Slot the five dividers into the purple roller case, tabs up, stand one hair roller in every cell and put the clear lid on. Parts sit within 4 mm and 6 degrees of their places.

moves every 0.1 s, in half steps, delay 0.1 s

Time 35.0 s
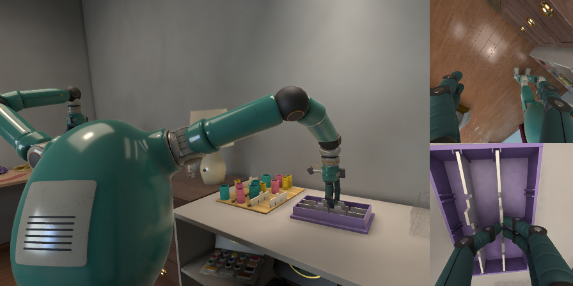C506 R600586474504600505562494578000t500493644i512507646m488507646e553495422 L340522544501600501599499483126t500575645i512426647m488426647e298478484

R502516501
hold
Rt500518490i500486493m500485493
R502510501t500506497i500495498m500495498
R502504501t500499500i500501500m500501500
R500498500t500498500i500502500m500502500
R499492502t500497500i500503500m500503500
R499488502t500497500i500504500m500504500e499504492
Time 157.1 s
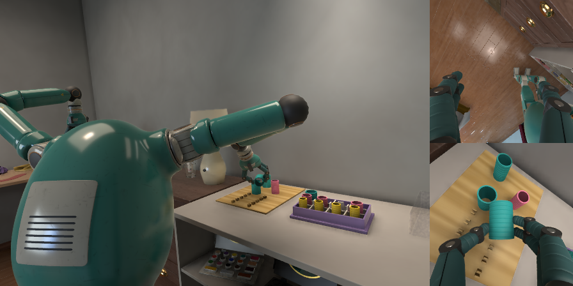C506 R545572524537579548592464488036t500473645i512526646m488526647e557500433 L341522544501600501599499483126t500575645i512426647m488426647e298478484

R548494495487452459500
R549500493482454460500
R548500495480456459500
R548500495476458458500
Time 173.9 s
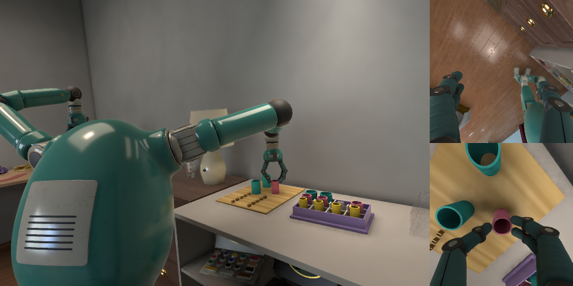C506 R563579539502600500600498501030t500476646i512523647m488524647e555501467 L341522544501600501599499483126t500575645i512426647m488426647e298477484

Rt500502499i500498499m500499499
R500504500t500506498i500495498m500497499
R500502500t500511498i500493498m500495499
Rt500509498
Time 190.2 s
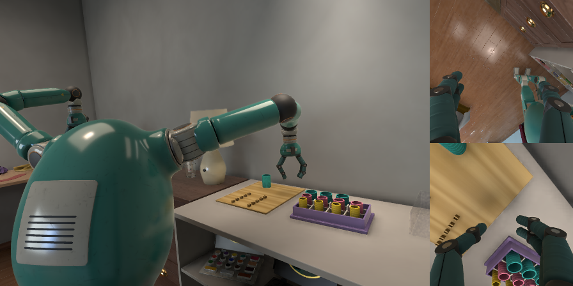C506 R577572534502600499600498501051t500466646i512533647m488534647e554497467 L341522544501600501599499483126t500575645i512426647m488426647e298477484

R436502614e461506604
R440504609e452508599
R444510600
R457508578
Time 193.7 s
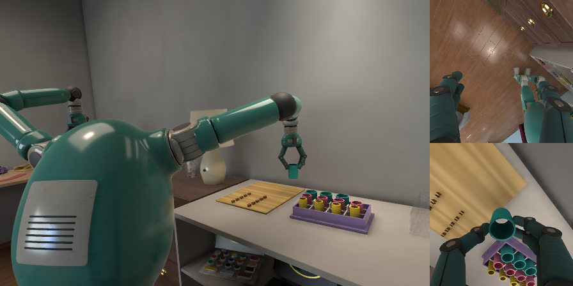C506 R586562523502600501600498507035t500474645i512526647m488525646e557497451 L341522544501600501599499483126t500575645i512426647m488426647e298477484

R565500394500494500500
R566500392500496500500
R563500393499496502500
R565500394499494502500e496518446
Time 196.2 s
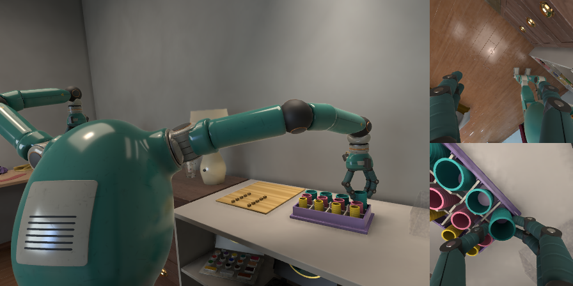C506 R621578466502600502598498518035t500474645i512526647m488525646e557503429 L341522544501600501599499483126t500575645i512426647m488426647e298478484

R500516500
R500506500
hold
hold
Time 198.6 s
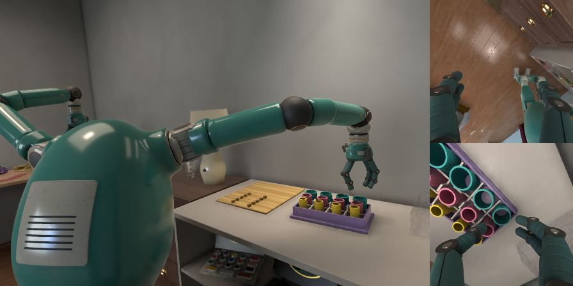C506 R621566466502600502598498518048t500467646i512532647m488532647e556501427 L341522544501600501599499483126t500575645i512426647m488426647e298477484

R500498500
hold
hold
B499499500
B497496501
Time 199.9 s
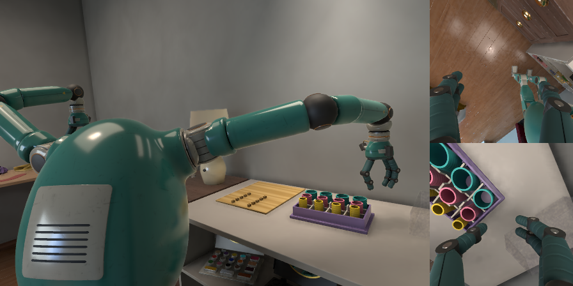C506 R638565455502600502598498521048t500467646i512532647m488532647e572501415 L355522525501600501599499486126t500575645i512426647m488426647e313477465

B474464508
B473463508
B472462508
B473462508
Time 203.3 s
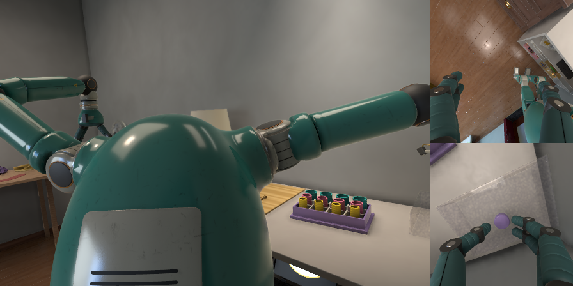C506 R674570441502600501590497544034t500474645i512525647m488525647e614501395 L388522483501600501600499493126t500575645i512426647m488426647e352477418

R500518500t500505500i500494500m500495500
R500508500t500504500i500494500m500495500
Rt500504500i500494500m500495500
Rt500499500i500499499m500495500
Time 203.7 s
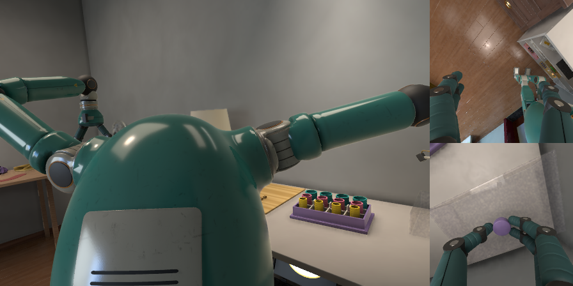C506 R674574441503600501590497544024t500478646i512519647m488519647e614501396 L388522483501600501600499493126t500575645i512426647m488426647e352477418

Rt500505498i500495498m500496499
Rt500516494i500487495m500489496
Rt500524490i500481493m500484493
R500498500t500519493i500485495m500487495
R500484500m500487495
R496464502500498500500
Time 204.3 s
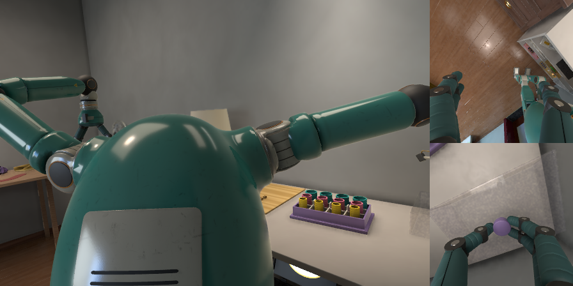C506 R674573441502600501590498544021t500480645i512518647m488518646e614501395 L388522483501600501600499493126t500575645i512426647m488426647e352477418

R479434509502486501500t500521491i500483493m500485494
R456410518502472501500t500523489i500481492m500483493
R425410530500452500500t500526488i500479491m500481492
R401426540500438500500e496506458
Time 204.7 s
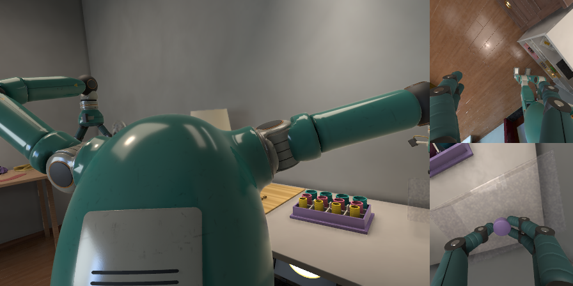C506 R665557445502600502579497561020t500480645i512518647m488518646e613500388 L388522482501600501600499493126t500575645i512426647m488426647e352477418

R389456546500430500500t500525488e498510469
R385482549500426500500e498508482
R382498549499424502500
R382500549500424503500
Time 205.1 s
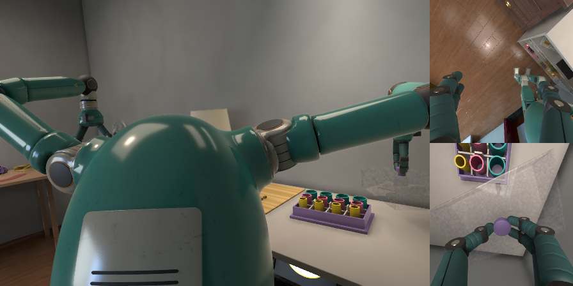C506 R641551454502600503537497593020t500481645i512518647m488518646e613501383 L388522483501600501600499493126t500575645i512426647m488426647e352478418

R381500551500424503500
R381500551502424501500
R382500549500426500500
R386502547499428502500
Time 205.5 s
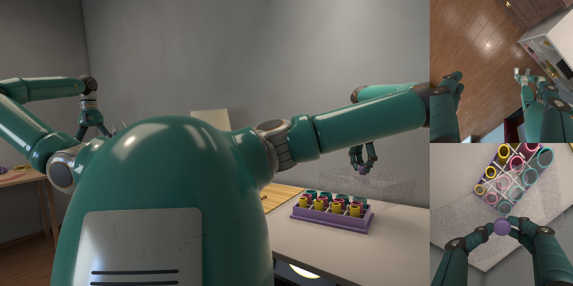C506 R615551465501600504482497598020t500481645i512518647m488518646e613500387 L388522483501600501600499493126t500575645i512426647m488426647e352478418

R406502539499440502500
R428502530502454501500
R460502516502474501500
R484500506499490502500
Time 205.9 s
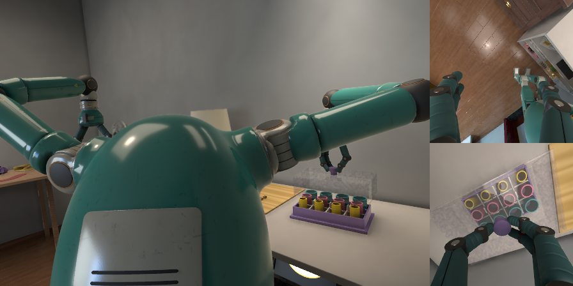C506 R599552471499600504448497586020t500481645i512518647m488518646e613498395 L388522483501600501600499493126t500575645i512426647m488426647e352478418

R497498500499498502500
hold
hold
R498498499
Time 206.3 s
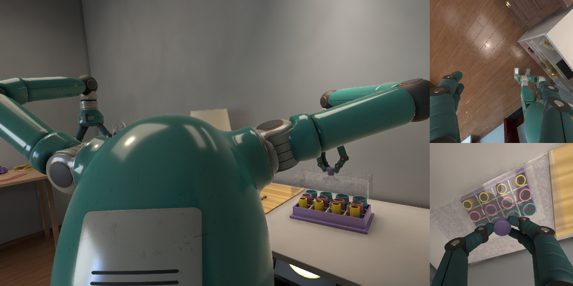C506 R599552471499600503448497585020t500481645i512518647m488518646e613498395 L388522483501600501600499493126t500575645i512426647m488426647e352478418

R497498498501502498500
R496500495
R495506494500502500500
R496516495
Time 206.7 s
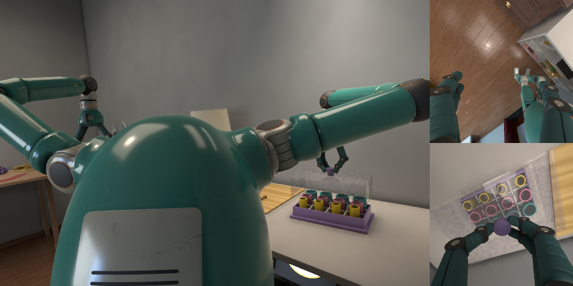C506 R598553470499600504449497586020t500481645i512518647m488518646e613498394 L388522483501600501600499493126t500575645i512426647m488426647e352478418

R498526499
R500530500
R500532500
R500532500
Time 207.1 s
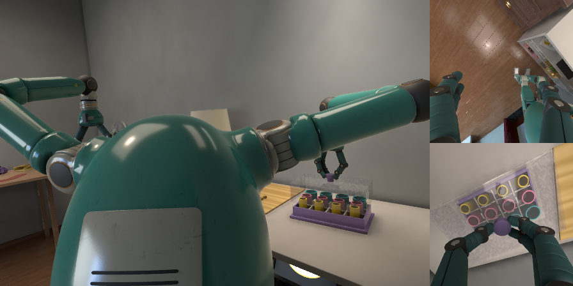C506 R598559470499600503449497586020t500481645i512518647m488518646e613498394 L388522483501600501600499493126t500575645i512426647m488426647e352478418

R500532500
R500532500
R500532500
R498530499
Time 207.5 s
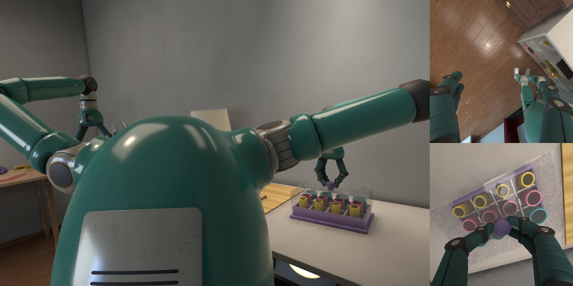C506 R598567470499600503449497586020t500481645i512518647m488518646e613498395 L388522483501600501600499493126t500575645i512426647m488426647e352478418

R498526499
R500518500
R500508500
R500504500
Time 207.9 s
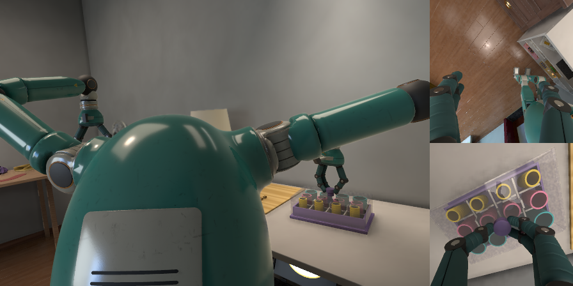C506 R598571470499600504449496586020t500481645i512518646m488518646e613498395 L388522482501600501600499493126t500575645i512426647m488426647e352478418

R500504500500500500500
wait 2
Rt500513495i500489496m500490496
R501502498t500499500i500499500m500499500
R500500500t500499500i500501500m500501500
R502498501
Rt500499500i500501500m500501500
Rt500498500i500503500m500503500
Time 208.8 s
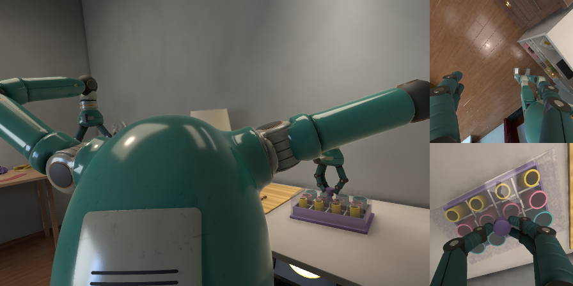C506 R598571470499600504449496586025t500478645i512520647m488520647e613498396 L388522483501600501600499493126t500575645i512426647m488426647e352478418

Rt500487500i500514500m500514500
Rt500486500i500517499m500514500
Rt500491500i500511499
Ri500504500
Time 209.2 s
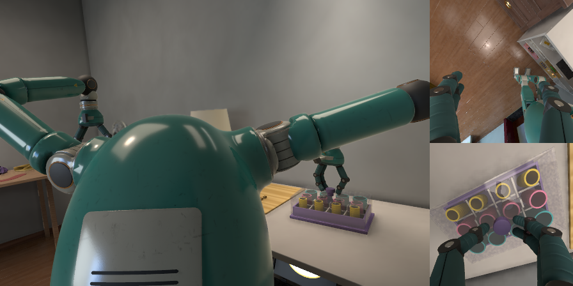C506 R598571470499600504449496586049t500466645i512533647m488532647e613498396 L388522483501600501600499493126t500575645i512426647m488426647e352478418

hold
R500496500i500499500
R500484500
R500466500
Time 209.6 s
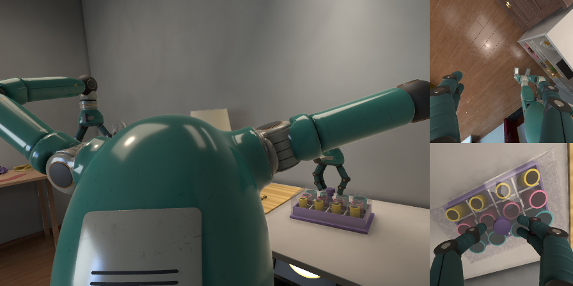C506 R598570470499600504449496586052t500465645i512534647m488534647e613498395 L388522483501600501600499493126t500575645i512426647m488426647e352478418

R501444498
R507426497
R521422498
R537430497
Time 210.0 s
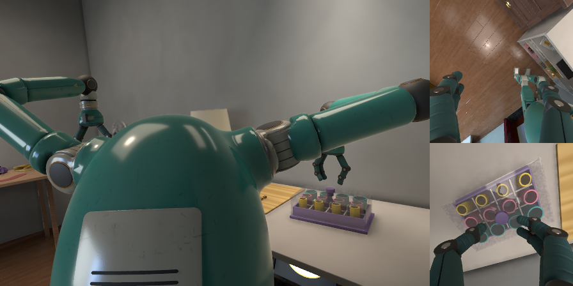C506 R599557470499600504449496586052t500465645i512534646m488534647e613498393 L388522483501600501600499493126t500575645i512426647m488426647e352478418

R547454496
R549476496
R537492497
R521498498
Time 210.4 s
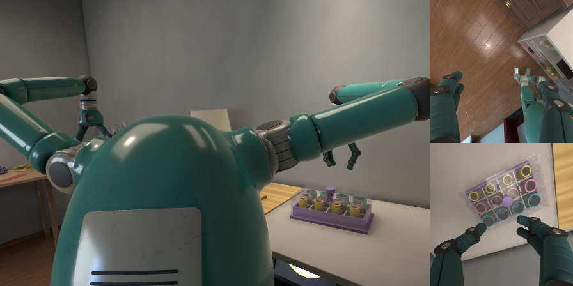C506 R609548469499600504449496586052t500465645i512534646m488534647e613497392 L388522483501600501600499493126t500575645i512426647m488426647e352478418

hold
hold
hold
hold
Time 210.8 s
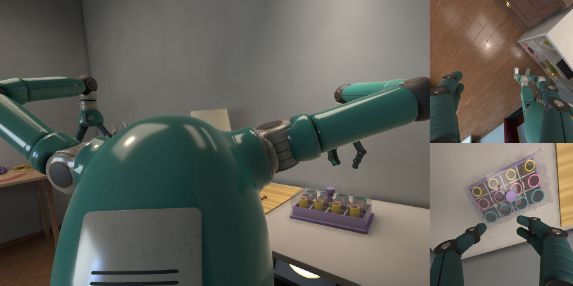C506 R611548469499600504449496586052t500465645i512534646m488534647e613497392 L388522483501600501600499493126t500575645i512426647m488426647e352478418

hold
hold
hold
hold
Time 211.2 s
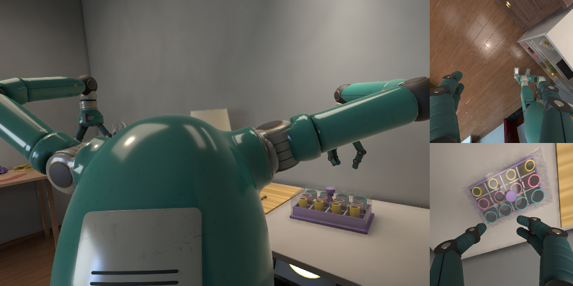C506 R610548469499600504449496586052t500465645i512534646m488534647e613497392 L388522483501600501600499493126t500575645i512426647m488426647e352478418

hold
hold
hold
hold
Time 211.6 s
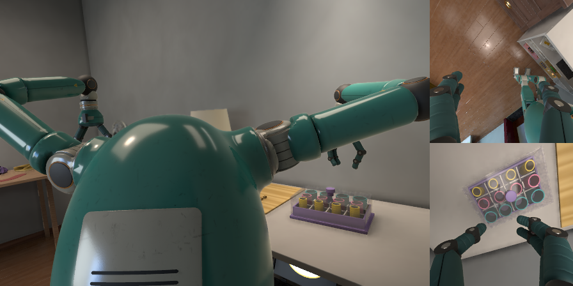C506 R610548469499600504449496586052t500465645i512534646m488534647e613497392 L388522483501600501600499493126t500575645i512426647m488426647e352478418

done
